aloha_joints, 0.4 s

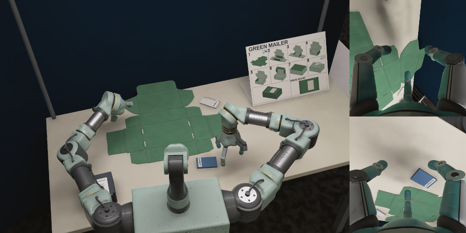R joints 95 54 -92 119 -123 110 121, 429 -259 81, 0 -1 -100, 3 100 -1, 97, tips 0 -56 146, 48 28 147, -49 28 147. L joints 81 27 -71 70 -150 79 54, 763 187 115, 65 -6 -76, 65 56 52, 80, tips 0 49 147, 42 -24 147, -41 -24 147. Torso joints 255. Base. Camera -640 55 1409, 71 -6 -70, -14 -99 -4
[1.406, 0.471, -1.246, 1.218, -2.612, 1.375, 0.938, 0.56, 0.000, 0.049, 0.147, 0.042, -0.024, 0.147, -0.041, -0.024, 0.147, 1.651, 0.944, -1.608, 2.074, -2.143, 1.919, 2.113, 0.68, 0.000, -0.056, 0.146, 0.048, 0.028, 0.147, -0.049, 0.028, 0.147, 0.255, 0.000, 0.000, 0.000]

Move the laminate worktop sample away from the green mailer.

[1.407, 0.472, -1.246, 1.220, -2.612, 1.376, 0.938, 0.57, 0.000, 0.049, 0.147, 0.042, -0.024, 0.147, -0.042, -0.024, 0.147, 1.635, 0.795, -1.577, 2.086, -2.137, 1.926, 2.328, 0.68, 0.000, -0.056, 0.146, 0.049, 0.029, 0.147, -0.049, 0.028, 0.147, 0.254, 0.000, 0.000, 0.000]
